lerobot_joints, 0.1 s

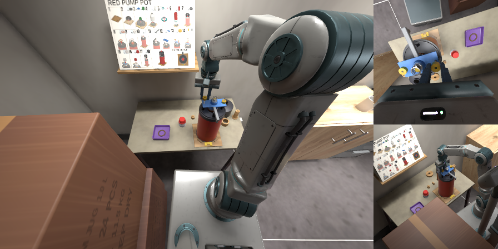R joints 13 13 26 106 -6 63 -159, 491 78 1072, -1 0 -100, 10 100 0, 23. Torso joints 510. Base. Head 2 54. Camera -4 153 1512, 58 2 -81, 4 -100 0
{"j1.pos": 12.6, "j2.pos": 12.6, "j3.pos": 26.2, "j4.pos": 106.4, "j5.pos": -6.0, "j6.pos": 62.9, "j7.pos": -158.6, "grip.pos": 21, "t1.pos": 510.3, "forward.pos": 0.0, "left.pos": 0.0, "turn_left.pos": 0.0, "pan.pos": 2.2, "tilt.pos": 54.3}

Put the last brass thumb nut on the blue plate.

{"j1.pos": 12.6, "j2.pos": 12.8, "j3.pos": 26.1, "j4.pos": 107.2, "j5.pos": -6.2, "j6.pos": 62.0, "j7.pos": -158.5, "grip.pos": 16, "t1.pos": 510.3, "forward.pos": 0.0, "left.pos": 0.0, "turn_left.pos": 0.0, "pan.pos": 2.1, "tilt.pos": 54.3}
